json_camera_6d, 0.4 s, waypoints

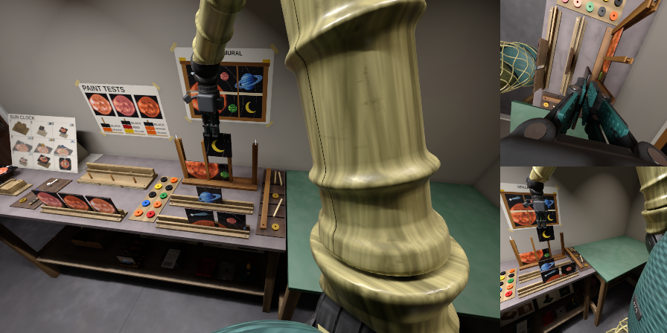R -143 -131 730, -3 79 61, 14 -60 79, 7. Base. Head -38 37. Camera 661, 0 -80 -60
{"arm": {"position": [-0.143, -0.131, 0.730], "rotation": [-0.990, -0.109, 0.090, 0.138, -0.600, 0.788], "gripper": 0.007}, "base": [0.000, 0.000, 0.000], "head": [-0.663, 0.646]}

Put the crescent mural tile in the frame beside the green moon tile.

{"arm": {"position": [-0.070, -0.180, 0.746], "rotation": [-0.989, -0.114, 0.097, 0.146, -0.599, 0.787], "gripper": 0.000}, "base": [0.000, 0.000, 0.000], "head": [-0.663, 0.646]}
